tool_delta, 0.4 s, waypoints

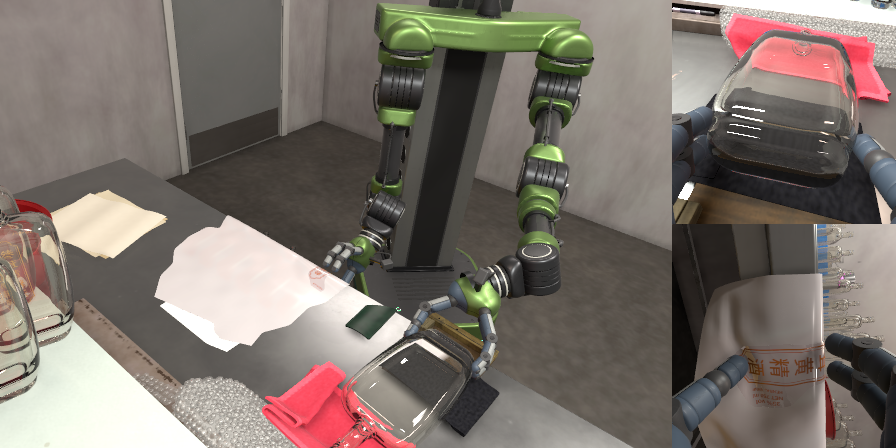R 40 674 814, -56 0 -83, 0 -100 0, 58, tips 0 -36 145, 12 38 147, -12 40 147. L 222 598 559, -55 35 -76, -81 0 59, 103, tips 0 60 146, 12 -59 147, -12 -60 146. Camera 1403, 4 55 84, 100 -7 0

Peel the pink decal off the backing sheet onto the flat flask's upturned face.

R497512527500500500502t500497501i500499500m500498500 L500500500500500500485t500491501i500506502m500509501
